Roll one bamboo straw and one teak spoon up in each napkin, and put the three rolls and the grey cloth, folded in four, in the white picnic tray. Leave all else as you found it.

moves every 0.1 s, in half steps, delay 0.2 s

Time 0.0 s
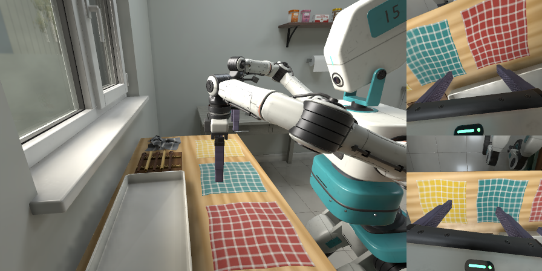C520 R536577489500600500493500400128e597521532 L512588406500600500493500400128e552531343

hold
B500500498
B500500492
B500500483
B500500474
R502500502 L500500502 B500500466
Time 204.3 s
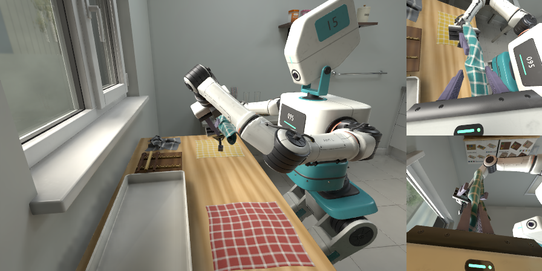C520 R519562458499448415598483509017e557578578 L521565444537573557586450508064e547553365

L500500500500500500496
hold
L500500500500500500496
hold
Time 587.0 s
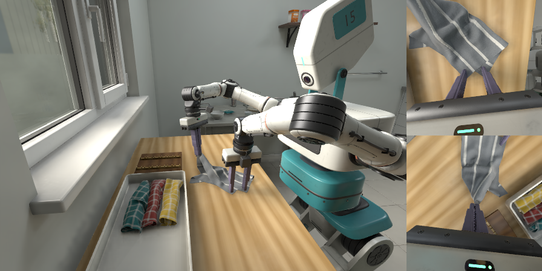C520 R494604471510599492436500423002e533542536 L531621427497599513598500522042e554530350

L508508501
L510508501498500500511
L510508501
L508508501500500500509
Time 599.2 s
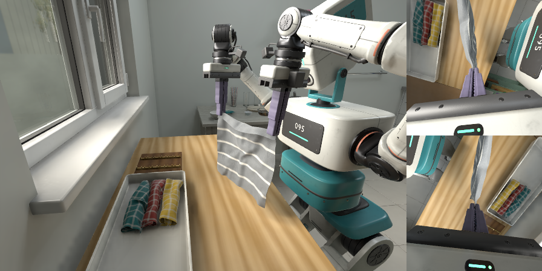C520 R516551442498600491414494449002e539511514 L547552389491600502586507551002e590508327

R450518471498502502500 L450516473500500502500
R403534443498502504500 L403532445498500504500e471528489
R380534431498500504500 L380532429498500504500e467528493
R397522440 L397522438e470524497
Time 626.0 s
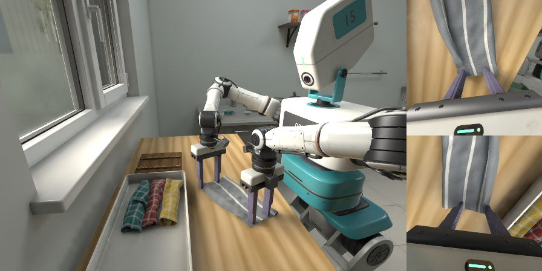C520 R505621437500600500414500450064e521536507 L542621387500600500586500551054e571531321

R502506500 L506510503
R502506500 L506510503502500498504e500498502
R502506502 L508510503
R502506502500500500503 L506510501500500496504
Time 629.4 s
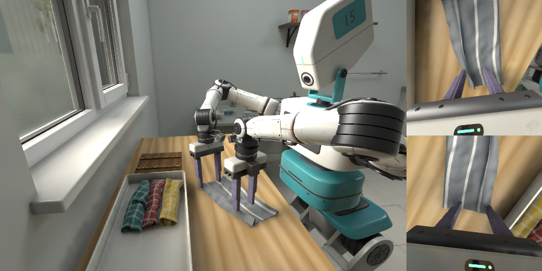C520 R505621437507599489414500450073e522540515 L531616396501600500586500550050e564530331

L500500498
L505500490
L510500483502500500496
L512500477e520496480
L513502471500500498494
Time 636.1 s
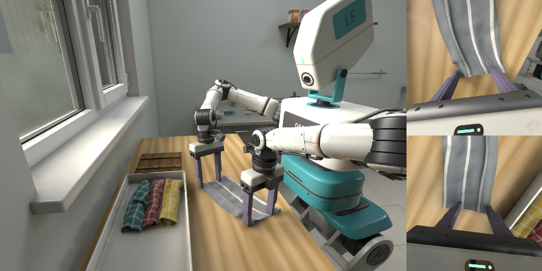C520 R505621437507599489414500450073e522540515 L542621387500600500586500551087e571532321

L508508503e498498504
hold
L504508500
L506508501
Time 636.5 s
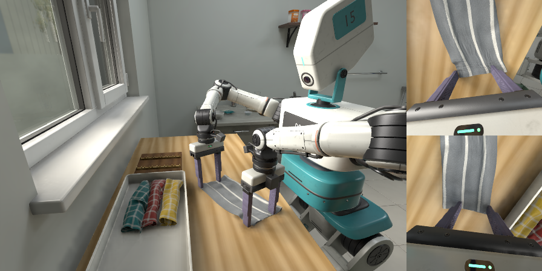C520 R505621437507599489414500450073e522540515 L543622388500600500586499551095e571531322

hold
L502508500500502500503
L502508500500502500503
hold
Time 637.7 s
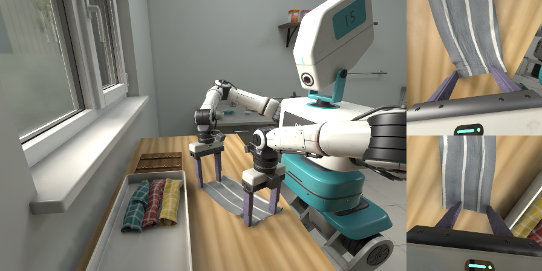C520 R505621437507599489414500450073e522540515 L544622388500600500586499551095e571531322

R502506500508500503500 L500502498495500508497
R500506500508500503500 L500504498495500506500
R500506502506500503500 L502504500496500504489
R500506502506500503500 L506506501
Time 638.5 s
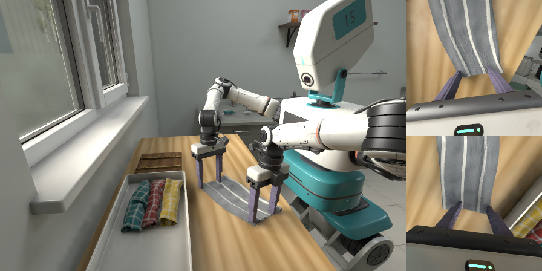C520 R505621437501600498414500449073e521537510 L545621389494600497586507551075e571528324

R500506500502500502500
L504508500502502498500
L502508500505502494500
L502510500505500492500
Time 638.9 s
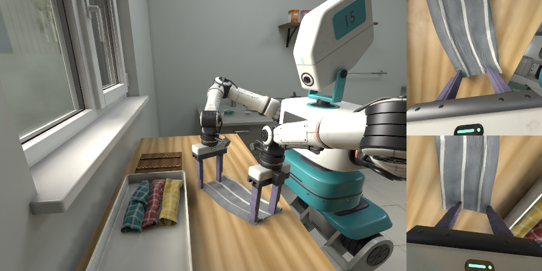C520 R505621437500600500414500449073e521536509 L546621389494600496586507551071e571528324

L502510498503498492500
R500506498500498500500 L502508498503496494500
R499506494500494500500 L504506496500494498500
R495506489500490500500 L507506495498492500500
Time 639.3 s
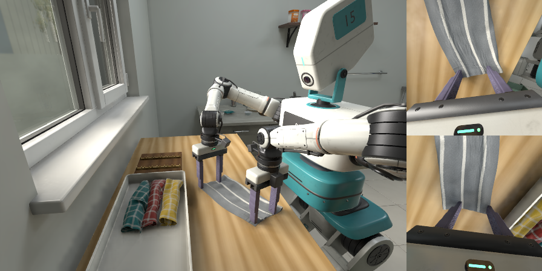C520 R505621437500600500414500449073e521536508 L546621389500600500586500551071e571530322

R493506487500490500500e497498486 L507506495500490500500
R493506485500488500500 L507506493500488500500
R494506483500488500500 L509506493500488498500
R494506483498488500500 L509506493498488498500
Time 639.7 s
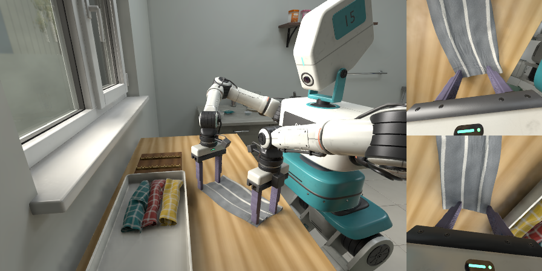C520 R504621435500600500417500444073e520536506 L547621389499600501582500557071e572530322

R494506481498486500500 L509506493498486498500
R494506481500486500500 L509506491500486500500
R494506479500486500500 L509506491500484500500
R494506479500484500500 L511506491498484498500
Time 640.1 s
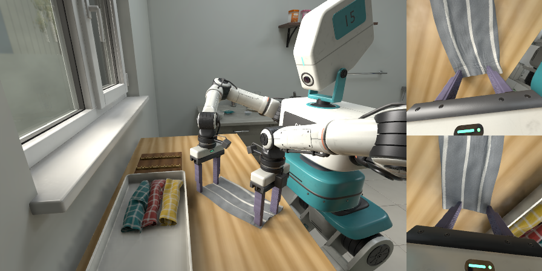C520 R503621431500600500423500436073e520537503 L548621388500600500577500564071e573530321

R492506479500484500500 L511506493498486498500e504494498
R494506477500486500500 L509506491500486498500e509494495
R494506475500486500500 L509506491500486498500
R494506475498488500500 L511506491498488500500
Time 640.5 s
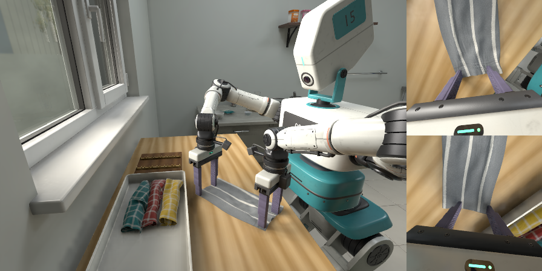C520 R502621428500600500430500428073e518538499 L550621387500600500570500571071e574529320

R494506475498488500500 L511506491498488500500
R494506475500488500500 L511506491500488498500
R496506476500490500500 L511506491500490498500
R496506476500490500500 L511506489498490498500
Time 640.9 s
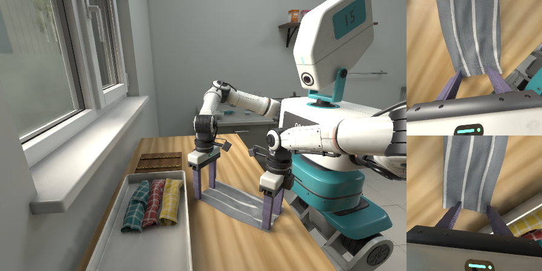C520 R500621422500600500438500421073e518539494 L552621385499600500562500579071e576528319

R496506474500490500500 L511506491498490498500
R496506474500490500500 L511506491500490498500
R498506476500490500500 L511506491500490500500
R498506476500490500500 L511506491500490500500
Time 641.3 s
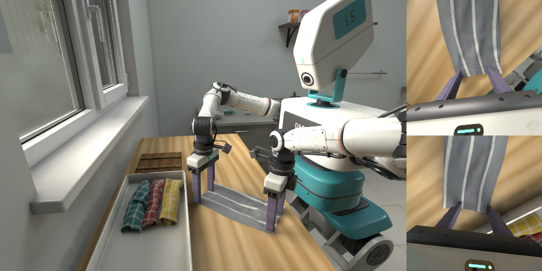C520 R500621417500600500444500417073e517540489 L553621384500600500556500583071e578528318

R498506476500492500500 L511506491498492498500
R498506478500492500500 L509506491498492498500
R500506478498492500500 L509506491500492498500
R500506478498492500500 L509506491500492498500
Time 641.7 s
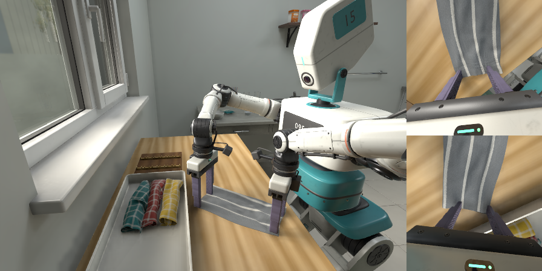C520 R499621412500600500450500414073e517541484 L555621382499600500551500586072e580528316

R500506480500492500500 L509506493498492498500
R498506480500492500500 L509506493498492498500
R500506480500494500500 L509506493500494498500
R499506484500494500500 L509506493500494498500
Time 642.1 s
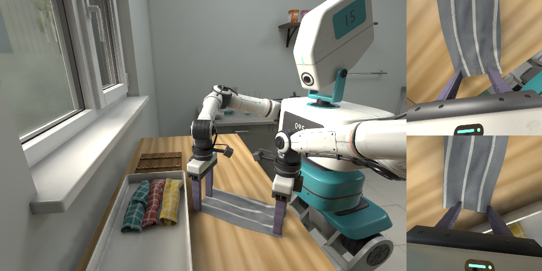C520 R499621408500600500454500411073e517542480 L556621381499600500546500589072e581528315

R499506488 L507506495
R501506492
L504506496500498498500
hold
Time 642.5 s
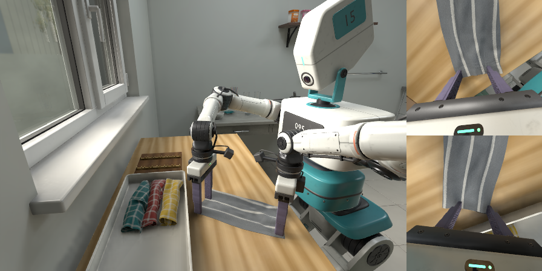C520 R499621405500600500458500409073e518543476 L557621381499600500543500590072e583528314

hold
R500500500 L502502498
R500494500 L502496498
R500488500 L502488498
R500482500 L500482498
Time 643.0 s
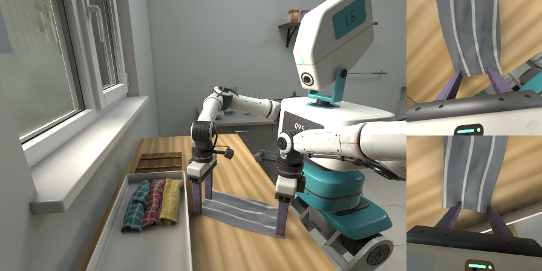C520 R499621404500600500458500409073e518543476 L557621380500600500542500591072e583528314

R502478502 L498480498
R504478504498504500497 L496478496500504502497
R507474509498510498500 L489474491500510502497
R515472515498516496500e504478520 L481472484502518504500e523498488
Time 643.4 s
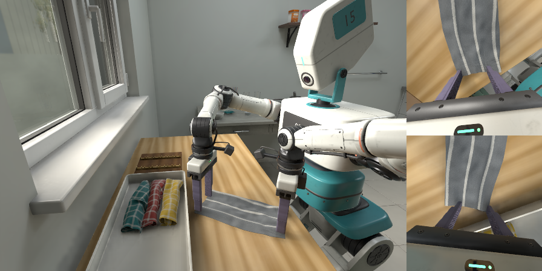C520 R499618405500600500458500409073e518541477 L557618380500600500542500591072e585528313

R518472522497522494500e503476530 L476472480504522504500
R522472522497526492500 L474474478504526504496
R524476518497528492494 L470478479501528506500
R527482517495528493492 L469482483502528504497
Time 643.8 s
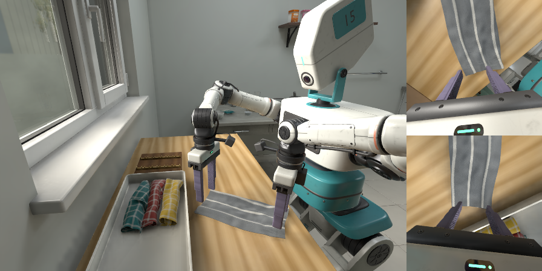C520 R501612407502600498450500414070e519537482 L555613377498600502551500586069e590528311

R525488512495528493500 L469486489504528502500
R524490506494528495500 L469490493504528502500
R528492503494528495500 L470494495504528504500
R530494505493528493496 L470494497506530505496
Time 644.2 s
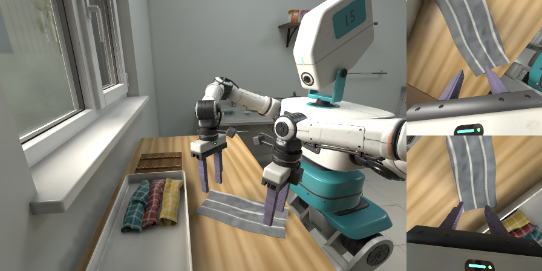C520 R507608411506600494432499426062e519534489 L548608373495600505568500574062e592531308

R528494505491530493500 L468496495506530505500
R528496503491530493500 L468498495506530505500
R528498503491530493500 L472498497506530505500e496506500
R528500503491532493495 L474498500506530505495
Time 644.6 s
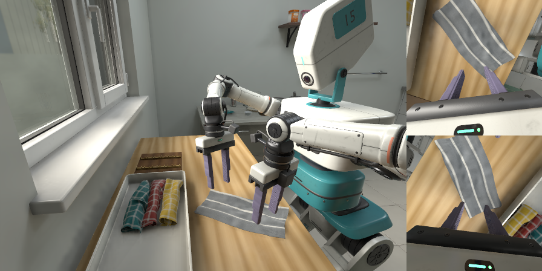C520 R513606412508599486416499446058e520533496 L540606372494599511584499554058e592534307

R528502501491532493500e509490529 L474502504504532504500
R528504497488532495500e512488527 L475506508506532503500
R529508493488532497500e512486527 L477508514506532503500
R529510493488532499496e510488519 L478510518506534503496
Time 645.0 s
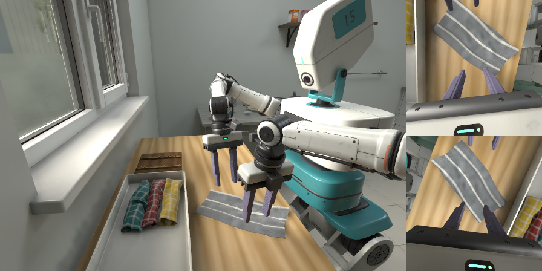C520 R519605413508597477406500465053e522531503 L535606372494599516593500536053e590536307

R527510490488532499500e511486513 L480510520504534500500
R525510490488532499500 L482512520504532500500
R523512490490532499500 L486512521504530500500
R521512490492532499500 L490514519502530500500
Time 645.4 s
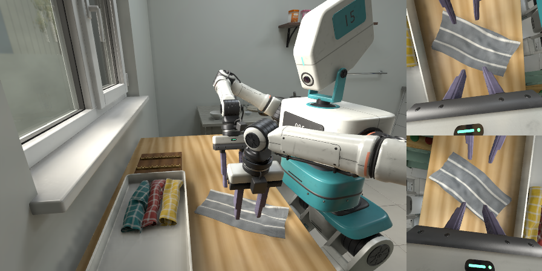C520 R526608411502594466400499492049e524528507 L529608376499598521600500507049e584538309

R519516490494532499500 L492516521502532500500
R517518492494532501497 L492518521502532500497
R515518491492532503497 L494520522502530500500
R515518491492530501500 L496518522504528500500
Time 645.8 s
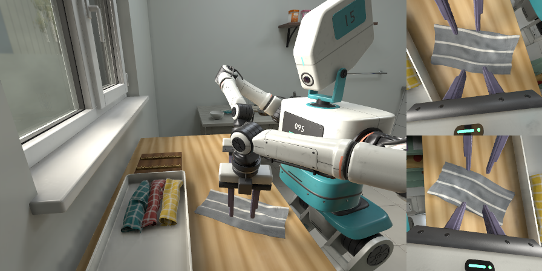C520 R531611409493592461401500517049e527523505 L527611380504597523599500483049e577540312

R513516493492524501500 L496514518504524498500
R509512495494518501500e506486476 L497512512502518498500
R504506496496510500500e505490484 L497506506
R502502498 L500502502
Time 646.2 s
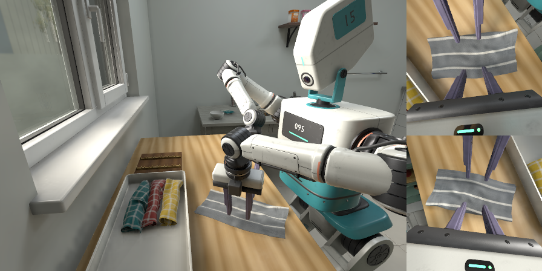C520 R534614407482589458407499538046e529518499 L526615385510597524592500462046e571543315

hold
hold
hold
hold
R500504500 L500504500
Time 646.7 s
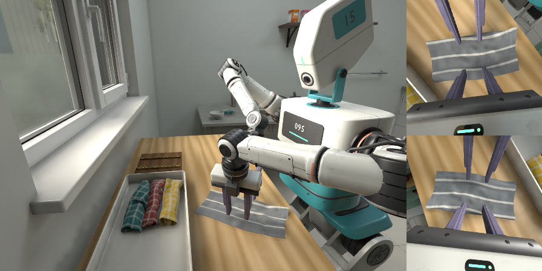C520 R535615406481588457409500542046e530516497 L525616385511597523591500459046e570544316

R502508500 L500510500
R502512500 L502514500
R502514500 L504514500e500498500
R504516502 L502514500
R502516502 L502514502
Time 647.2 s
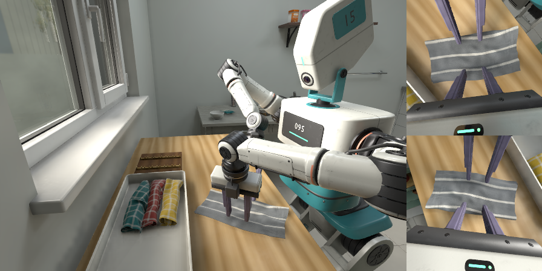C520 R535617406481588457409500542046e529517496 L525618386511597523591500459046e570545316

R502512500 L502512500
R502508500 L500508500
L500504500
hold
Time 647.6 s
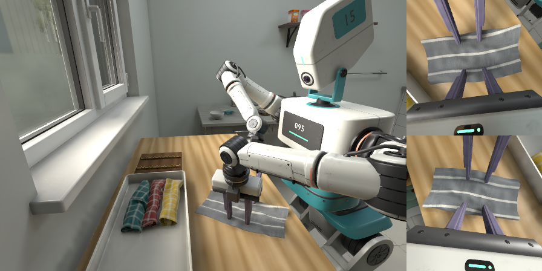C520 R535620407481588457409500542046e527519495 L526620386511597523591500459046e570545316

R500504500
hold
hold
L500504500
hold
L500506500
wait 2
L502508500
R500504500500500500495 L502508500500502500495
hold
L500506500
